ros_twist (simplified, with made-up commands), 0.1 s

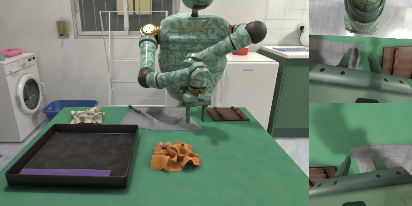R 497 -9 39, -1 -1 -100, 30 -95 0, 60. L 304 -19 56, -21 2 -98, 13 99 -1, 48. Base. Camera 1457 -118 479, -93 -7 -36, -7 100 -1

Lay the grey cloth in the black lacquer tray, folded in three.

right_twist: {linear: {x: 0.002, y: 0.002, z: -0.046}, angular: {x: 0.01, y: -0.06, z: 0.17}}
right_gripper: {position: 0.060}
left_twist: {linear: {x: -0.006, y: -0.001, z: -0.026}, angular: {x: 0.05, y: 0.04, z: 0.12}}
left_gripper: {position: 0.048}
cmd_vel: {linear: {x: 0.000, y: 0.000}, angular: {z: 0.00}}
